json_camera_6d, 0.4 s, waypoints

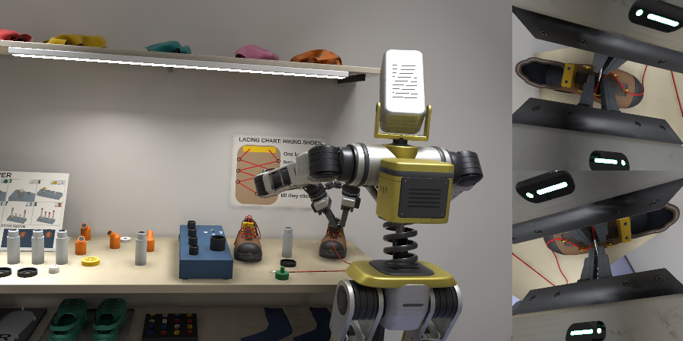R 341 206 1883, -16 94 32, 21 -28 94, 4. L 310 211 1893, 50 86 15, -21 28 -94, 13. Base. Camera 554, 6 -99 -13
{"right": {"position": [0.341, 0.206, 1.883], "rotation": [-0.965, -0.217, 0.148, 0.207, -0.280, 0.937], "gripper": 0.004}, "left": {"position": [0.310, 0.211, 1.893], "rotation": [0.842, -0.435, -0.320, -0.210, 0.283, -0.936], "gripper": 0.013}, "base": [0.000, 0.000, 0.000]}

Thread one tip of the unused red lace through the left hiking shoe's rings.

{"right": {"position": [0.341, 0.206, 1.883], "rotation": [-0.966, -0.212, 0.149, 0.206, -0.281, 0.937], "gripper": 0.000}, "left": {"position": [0.310, 0.211, 1.893], "rotation": [0.841, -0.436, -0.321, -0.210, 0.283, -0.936], "gripper": 0.000}, "base": [0.000, 0.000, 0.000]}
